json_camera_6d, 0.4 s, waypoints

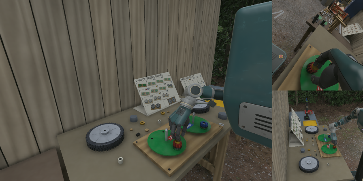R 209 216 627, 5 95 31, -79 23 -56, 27, tips 15 26 125, 24 67 126, 7 68 126, -10 41 64, -22 39 56. Base. Camera 501, -5 -95 -31
{"arm": {"position": [0.209, 0.216, 0.627], "rotation": [0.605, 0.222, -0.764, -0.795, 0.227, -0.563], "gripper": 0.027, "thumb": [0.015, 0.026, 0.125], "index": [0.024, 0.067, 0.126], "middle": [0.007, 0.068, 0.126], "ring": [-0.010, 0.041, 0.064], "little": [-0.022, 0.039, 0.056]}, "base": [0.000, 0.000, 0.000]}

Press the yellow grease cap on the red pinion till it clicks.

{"arm": {"position": [0.211, 0.235, 0.632], "rotation": [0.605, 0.221, -0.765, -0.794, 0.228, -0.563], "gripper": 0.027, "thumb": [0.015, 0.026, 0.125], "index": [0.024, 0.067, 0.126], "middle": [0.007, 0.068, 0.126], "ring": [-0.010, 0.041, 0.065], "little": [-0.022, 0.039, 0.060]}, "base": [0.000, 0.000, 0.000]}
